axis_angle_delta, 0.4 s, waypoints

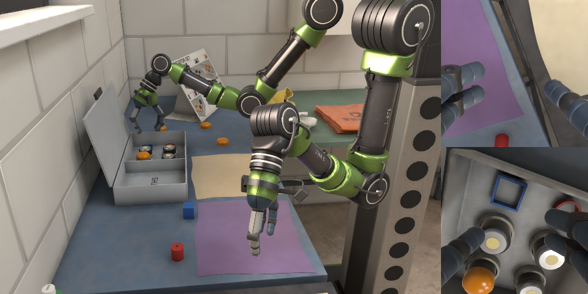R 670 -303 100, 0 0 -100, -90 -43 0, 52, tips 0 -35 146, 12 34 146, -12 34 146. L 376 397 119, 0 0 -100, 43 90 0, 52, tips 0 35 146, 12 -34 146, -12 -34 146. Base. Camera 502 1003 594, -7 -91 -41, -100 8 -1

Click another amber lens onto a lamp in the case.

right position: -1.7 -17.2 -0.3; rotation: 0.01 0.02 -1.00 11.8; gripper: 5.2; thumb: 0.0 0.0 0.0; index: 0.0 0.1 0.0; middle: 0.0 0.0 0.0
left position: 0.0 0.0 0.0; gripper: 5.3; thumb: 0.0 0.0 0.0; index: 0.0 -0.1 0.0; middle: 0.0 0.0 0.0
base: 0.0 0.0 0.0
